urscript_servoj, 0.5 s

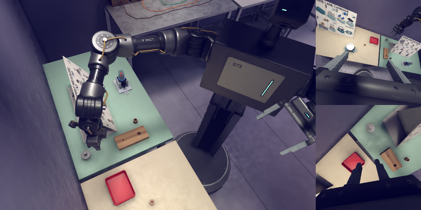R joints 103 50 -117 81 -74 11 3, 554 -466 244, 0 0 -100, -88 -47 0, 38. L joints 126 39 -65 142 -75 15 -4, 390 107 577, 46 -50 -73, -61 -78 16, 110. Torso joints 913. Base. Camera 839 -94 1162, -53 -21 -82, -44 89 6
servoj([1.7960, 0.8709, -2.0423, 1.4111, -1.2965, 0.1924, 0.0440]) # right
rq_move(166) # right
servoj([2.2023, 0.6759, -1.1283, 2.4796, -1.3013, 0.2638, -0.0709]) # left
rq_move(0) # left
set_torso([0.913])
set_base([0.000, 0.000, 0.0000])

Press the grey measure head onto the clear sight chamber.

servoj([1.7478, 0.8629, -2.0726, 1.3853, -1.2289, 0.0911, -0.0117]) # right
servoj([2.2010, 0.6752, -1.1292, 2.4774, -1.3016, 0.2628, -0.0733]) # left
set_base([0.000, 0.000, 0.0003])
